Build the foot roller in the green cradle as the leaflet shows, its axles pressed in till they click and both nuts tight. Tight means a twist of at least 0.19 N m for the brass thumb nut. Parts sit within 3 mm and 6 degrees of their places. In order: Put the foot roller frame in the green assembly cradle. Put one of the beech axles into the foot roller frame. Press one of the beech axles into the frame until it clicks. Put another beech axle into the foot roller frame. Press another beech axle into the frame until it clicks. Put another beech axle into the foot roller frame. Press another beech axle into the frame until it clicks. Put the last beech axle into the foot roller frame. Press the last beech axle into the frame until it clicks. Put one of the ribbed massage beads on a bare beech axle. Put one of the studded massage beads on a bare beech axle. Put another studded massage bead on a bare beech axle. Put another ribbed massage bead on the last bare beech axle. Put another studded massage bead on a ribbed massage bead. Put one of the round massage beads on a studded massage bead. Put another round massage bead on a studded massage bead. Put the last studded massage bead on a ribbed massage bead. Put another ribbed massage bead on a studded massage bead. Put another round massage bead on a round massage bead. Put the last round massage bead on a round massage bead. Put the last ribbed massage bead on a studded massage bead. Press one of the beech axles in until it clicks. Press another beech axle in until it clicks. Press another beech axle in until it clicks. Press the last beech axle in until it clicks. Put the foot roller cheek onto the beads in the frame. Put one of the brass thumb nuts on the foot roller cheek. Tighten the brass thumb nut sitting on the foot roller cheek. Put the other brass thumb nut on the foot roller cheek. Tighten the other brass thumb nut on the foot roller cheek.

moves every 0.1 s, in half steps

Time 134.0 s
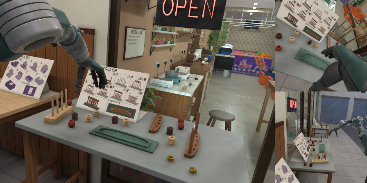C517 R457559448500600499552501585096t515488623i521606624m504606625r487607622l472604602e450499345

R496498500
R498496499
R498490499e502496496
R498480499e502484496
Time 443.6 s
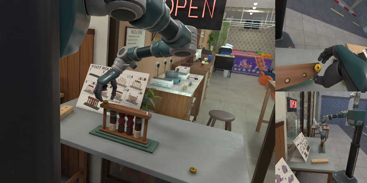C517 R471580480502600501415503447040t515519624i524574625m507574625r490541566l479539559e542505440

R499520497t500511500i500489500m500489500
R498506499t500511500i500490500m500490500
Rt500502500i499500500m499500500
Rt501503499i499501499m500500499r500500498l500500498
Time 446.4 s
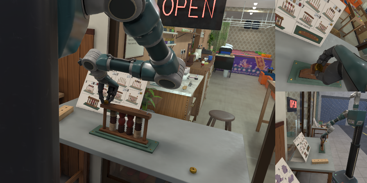C517 R470582480497600498566504575019t515530624i523564625m507564625r490543556l478542551e533532429

hold
hold
R502502496498500499500t501510498i500496499m499497499
R501500498t500504499i500498499m500499499
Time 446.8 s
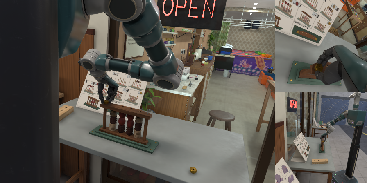C517 R470582480498600498568503573019t515530624i524564625m506564625r490543556l478542551e531533429

Rt500499500i500501500m500501500
hold
Rt500499500i499502500m500502500
Rt499499500i500503500m500503500
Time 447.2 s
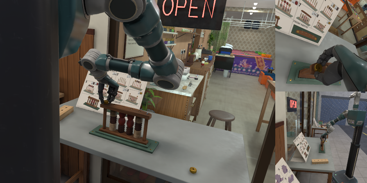C517 R470582480498600498568503573023t516527624i523565625m506565625r490543556l478542551e531533429

Rt499497500i500505500m500505500
Rt499491500i500508501m500508501r500500503l500499504
Rt499490500m500507501r500498506l500499503
Rt500494500i500505500r500496505l501498506
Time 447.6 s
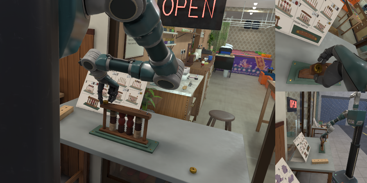C517 R470582480498600498568503574038t514520624i523573626m507573625r490543559l478541554e531533429

R497498496m500502500r500498505
Rt501501500r500501503l500500503
Rr500501503l500500502
R498494499r500500502l500500502
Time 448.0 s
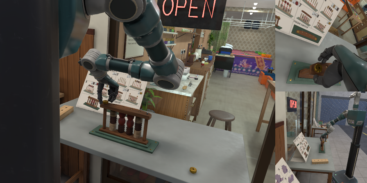C517 R470582480498600498568503574042t515518624i523575625m507575625r490541564l478540558e531533429

R498486499500498500500
R496482498500476500500r500499501
R497484496500448500500e547464494
R500490496500418500500e572446484
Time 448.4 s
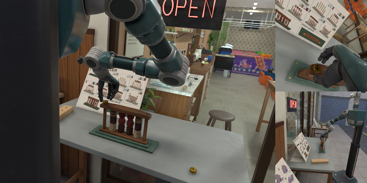C517 R470579480499600497548503588041t515519624i523575625m507575625r490540566l479539559e536530429

R500494496502396501500e586436473
R500496496502384501500
R497496496502382501500
R496496498502390501500e555430482
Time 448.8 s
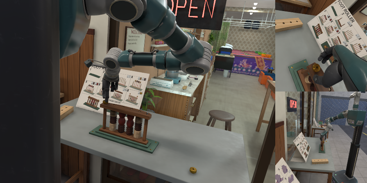C517 R471579480502600497470504595041t515519624i523575625m507575625r490540566l479539559e551517424

R496498498501400503500
R498498499501410503500
R498498499501422503500e508434524
R497496501501432503500e497426539
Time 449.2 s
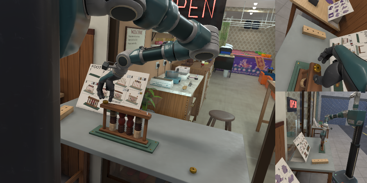C517 R471579480503600498420503560041t515519624i523575625m507575625r490540566l479539559e556504425

R499496502499438502500e489432541
R499498502500438500500
R498500499502436501500
R499500497500434500500e481500522
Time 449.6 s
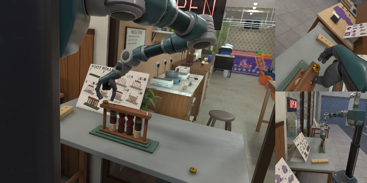C517 R471579480503600499402503519041t515519624i523575625m507575625r490540566l479539559e554496432

R497500496500428500500
R496498500501412498500
R496500498500396500500e446524543
R496500498500386500500
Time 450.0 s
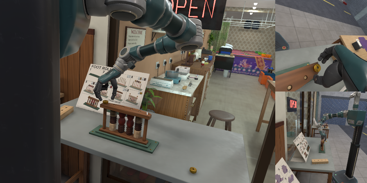C517 R471579480502600501410503456041t515519624i523575625m507575625r490540566l479539559e546499439

R496500498502384501500e421508558
R496500498503382499500
R498498499501382498500e413496552
R497500496502380496500
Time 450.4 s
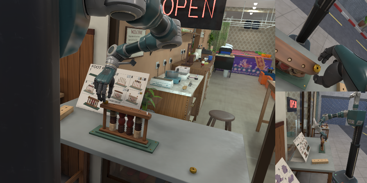C517 R471578480500600503472502404041t515519624i523575625m507575625r490540566l479539559e530500450

R499500497502380496500e422488538
R499502497502380496500
R499500497504384497500e443480526
R499500497503400499500
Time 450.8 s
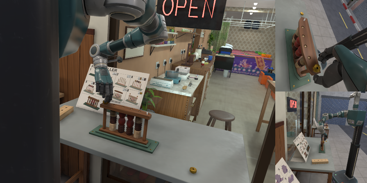C517 R470578480497600502552503415041t515519624i523575625m507575625r490540566l479539559e517497456

R499498497501420498500
R498500499501454498500
R498500499501482498500
hold
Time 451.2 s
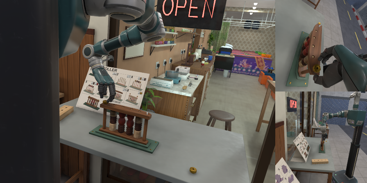C517 R470578480497600501574503433041t515519624i523575625m507575625r490540566l479539559e514495458

hold
R496512498t500503500i500498500m500497500
R495524497t500508500i500492500m500492500
R495520497t500512500i500489500m500488500
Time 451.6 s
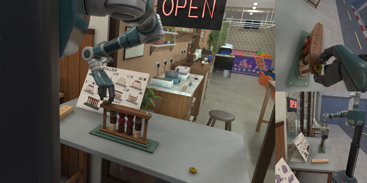C517 R470582480498600501574503433032t515523624i523570625m507570625r490540566l479539559e513496458

Rt500511500i500488500m500489500
Rt500502500i500499500m500499500
Rt500504498i499498499m500498498r500500498l500500499
Rt501511496i499496498m499496497r500500497l500500497
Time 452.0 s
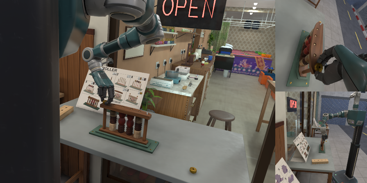C517 R470582480498600502574503433022t515529624i524566625m507565625r490540565l479539559e512497458

Rt501514496i499493498m499494497l501500497
Rr500500497
R497498496500502500500t501513497i499492498m500493498r500500497l501501498
R499498497500516500500t501513496i499491498m500492498l500500498
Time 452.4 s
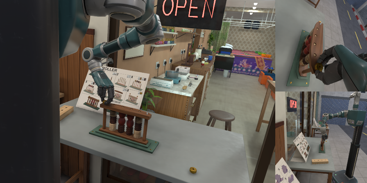C517 R470582480498600502574503432018t515531623i523565625m506564624r490540562l479540556e512497458

R498498499500534500500r500500497l500500498e500504500
R498498499501550498500t502514496l500500498
R498498499501560498500r500501497l500501498
R498498499500566500500
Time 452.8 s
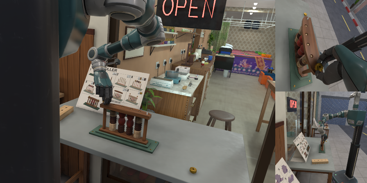C517 R470582481499600503543503410018t514531624i524564625m506564625r490540558l479540553e514499457

R498498499499564502500l500501498
R498498499500556500500r499501499e522506491
R498498499500544500500
R498498499502526501500
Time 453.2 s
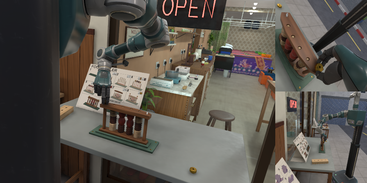C517 R470582481500600503508503400018t513531624i524564625m506564625r490541557l478541552e519500455

Rt505514496r500501499l500501499
hold
R496498498500500500500
R496498498500502500500
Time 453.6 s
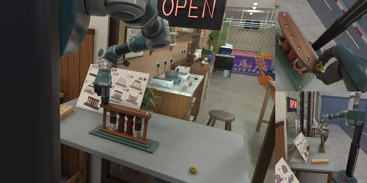C517 R470582481500600503507503400018t513531624i524564625m506564625r490542556l478542551e520501454

R498498499500512500500
R498498499500522500500
R498498499500534500500t506514496m500492497r500501500
R498498499500540500500
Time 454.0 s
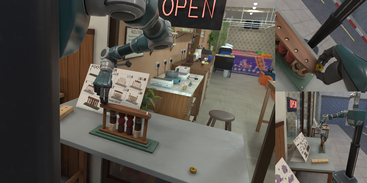C517 R470582481500600503489503401018t513531624i524564625m506564625r490542556l478542551e522502453

R498498499500538500500
R498498499500530500500e517498493
R497498496500516500500
Rt508515496m499491497
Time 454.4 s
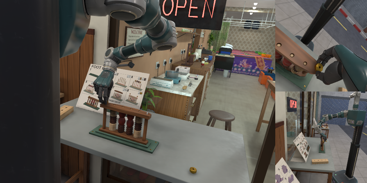C517 R470582481501600503473503404018t513531624i524564625m507564625r490543556l478542551e525502452

R497498496500502500500
hold
hold
R499498497500512500500
R501498498500524500500
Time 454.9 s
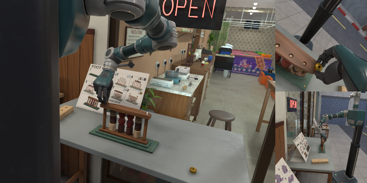C517 R470582481501600502467503405017t514531624i524565625m506562625r490543556l478542551e526502451

R501498498500534500500t507515495i498491497m500494497
R501498498500538500500
R501498498500536500500
R501498498500530500500
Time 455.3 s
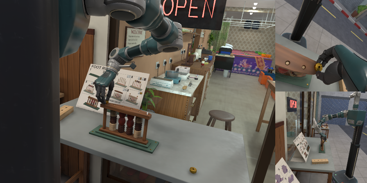C517 R470582481501600502446502416017t512531624i524564625m506562624r490543556l478542551e531503448

R501498498501520498500t511515495
hold
hold
hold
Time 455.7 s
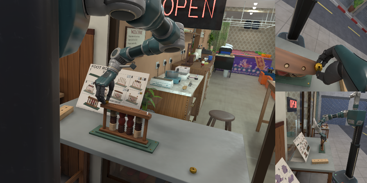C517 R470582481502600502441503419017t512531623i524564625m506562624r490543556l478542551e533503447

Rt506507498i499495499m500497499
Rt499500500i500499500m500499500
Rt500499500i500501500m500501500
R499500497t501499500i500502500m500502500
Rt501498500i500503500m500502500
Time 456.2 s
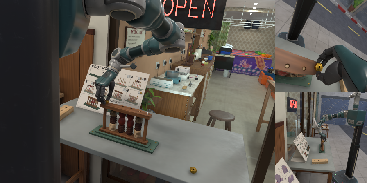C517 R470582481502600502441503419021t511530624i524566625m506564625r490543556l478542551e533503447

Rt501497500i500503500m500502500
Rt501491501i499509500m500509500r500499502l500498503
Rt502490501i499510500m500513500r500498506l500499503
Rt503492501i499506500r500499505l501498506
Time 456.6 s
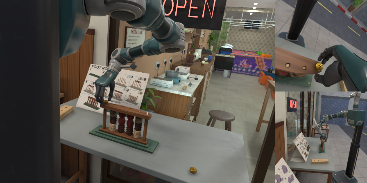C517 R470582481502600502441503420040t513521625i524576626m506575625r490541560l478541553e533503447

Rt502495500m500504500r500499503l501499503
R497498496r500500502l500500502
Rr500500502l500500502
Rr500500502
Rr500500502
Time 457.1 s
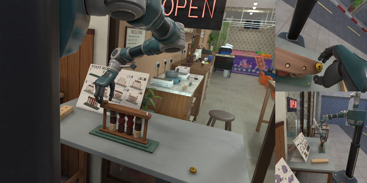C517 R470582481502600502441503419044t514517624i523576626m506577625r490541564l478540558e533503447

R499486497r500500502l500500501e504486502
R499462497l500500501
R496444498r500499501
R497440496r500499501
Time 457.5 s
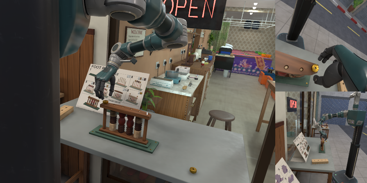C517 R470574481502600502441503419044t514517624i523576626m506577625r490541565l478540559e534499447

R499454497l501499501
R498478499
hold
R496500498
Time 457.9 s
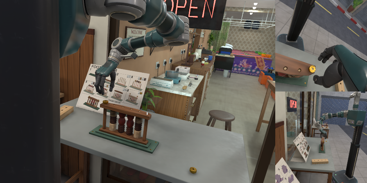C517 R470570481502600502441503420044t514517624i523576626m506577625r490540566l479539560e536496447

hold
hold
hold
Re501520494
Re502542487
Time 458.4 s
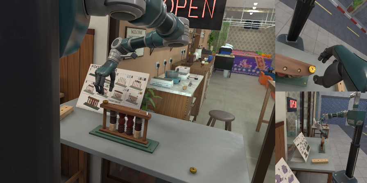C517 R470570481502600502441503420044t514517624i523576626m506577625r490540566l479539560e536498447

Re499554484
Re498556481
R499498497e493556481
Re489558481
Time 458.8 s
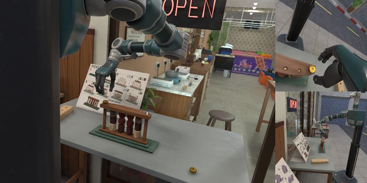C517 R470570481502600502441503420044t514517624i523576626m506577625r490540566l479539560e536509443

Re484556481
R498500499e480556482
Re477554483
R499500497e474554481
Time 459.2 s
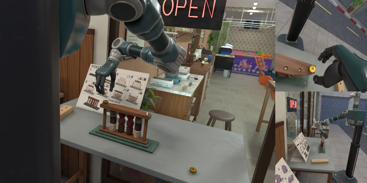C517 R470570481502600502441503420044t514517624i523576626m506577625r490540566l479539560e532520439

Re471552482
Re467550482
Re461548484
R499500497e470532488
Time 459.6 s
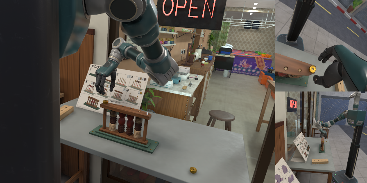C517 R470570481501600502440502420044t514517624i523576626m506577625r490540566l479539560e525531435

Re485514495
hold
hold
R513504477500516500500e535502479
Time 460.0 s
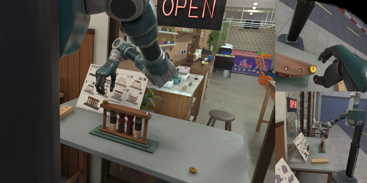C517 R470570481502600502440503420044t514517624i523576626m506577625r490540566l479539560e524533434

R530512452500534500500
R553526421500556500500
R566534403500572500500
R572540395500580500500
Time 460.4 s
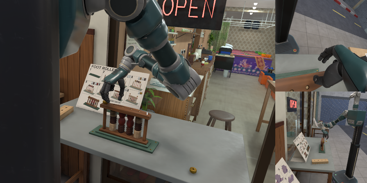C517 R482576464503600501412503452044t514517624i523576626m506577625r490540566l479539560e541537415

R571540399500580500500
R564538409500572500500
R559534419500564500500
R557532427500560500500
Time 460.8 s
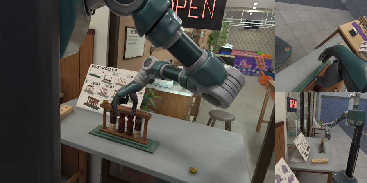C517 R496584446503600500400503502044t514517624i523576626m506577625r490540566l479539560e559530383

R558530435500558500500e543432383
R560530440500556500500e526438390
R564532444502558501500e495466376
R582538444502570501500e455500348
